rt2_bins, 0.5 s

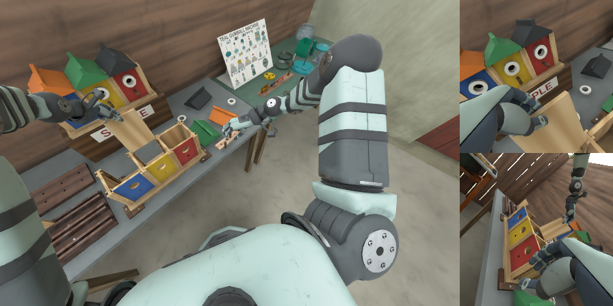R 480 -168 963, 8 33 -94, 19 92 34, 24, tips 13 21 104, 18 58 106, 3 58 105, -10 58 102. L 629 207 1063, 7 -45 -89, -94 -32 9, 4, tips 13 -37 104, 18 -55 106, 3 -53 106, -9 -32 49. Base. Camera 117 -24 1468, 49 -19 -85, -35 -94 0

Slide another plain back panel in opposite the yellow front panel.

0 128 128 128 128 128 128 178 128 128 128 128 128 128 128 128 128 128 128 128 106 118 129 148 87 128 255 128 128 128 128 128 128 128 128 128 128 128 128 128 128 128
